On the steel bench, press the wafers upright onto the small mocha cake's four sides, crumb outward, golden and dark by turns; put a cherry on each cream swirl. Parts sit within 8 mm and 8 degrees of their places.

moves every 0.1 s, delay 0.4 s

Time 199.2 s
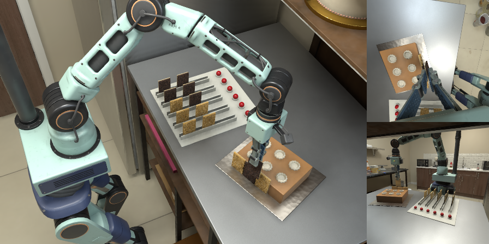C551 R559749413496600495427494432007e485649454

R514524499502498498500
R508514502
hold
hold
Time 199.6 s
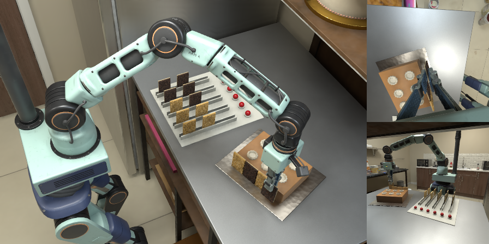C551 R569761401498600499425498434007e497660444

hold
R500501501
R503502504501500500500
R507503507502500500500
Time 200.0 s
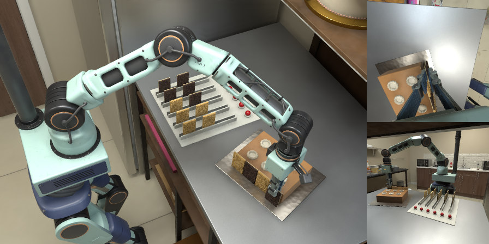C551 R572766401500600500426500433007e500665441

R508503507
R507502506
hold
R502500503
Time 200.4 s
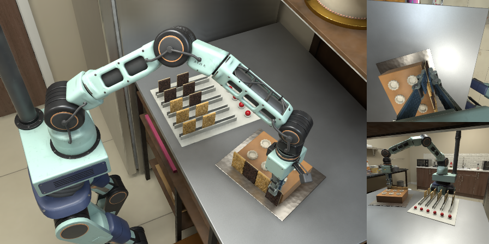C551 R573767403500600501426501433007e501665441

hold
hold
R501500502
R500500501501499499510
hold
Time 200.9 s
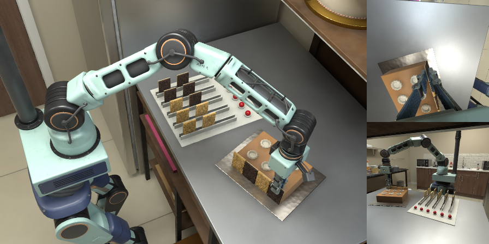C551 R575767404499600502426501433007e502667441

hold
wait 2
R499496499
R499490499
R499485499
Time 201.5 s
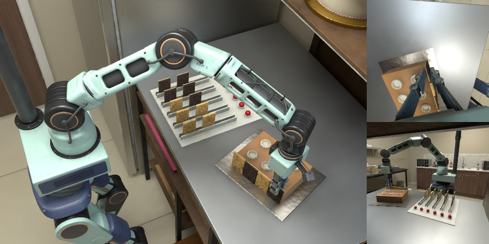C551 R575767404500600502427502432017e501667441

R499484502500500500504
R494486510499495500500e492490510
R487489520499490500500e487484516
R480491530500486500500e481478519
R475494537500482500500
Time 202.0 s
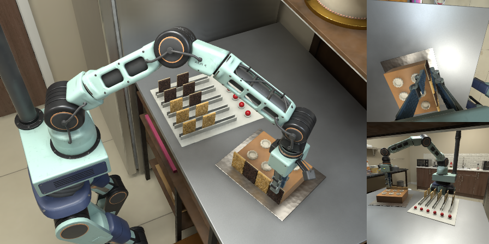C551 R574764404500600502426502432017e500665441

R472497543499478500500
R469499548499476500500
R467500550499475500500
R465502552500474501500
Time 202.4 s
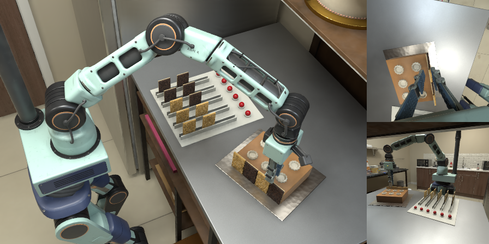C551 R569758412501600502436502423021e495658447

R464503554500473501500
R466503553499474501500
R467503551499475500500
R468504550500476500500
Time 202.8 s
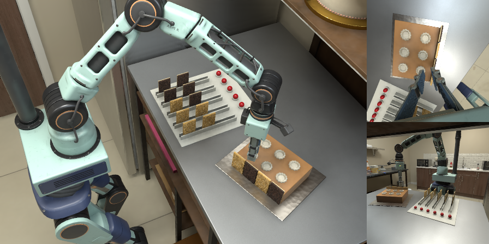C551 R556758432501600501466501406021e481646455

R470504545500478501500e480492510
R473505541500480501500
R479504533500484501500
R483503525500488501500
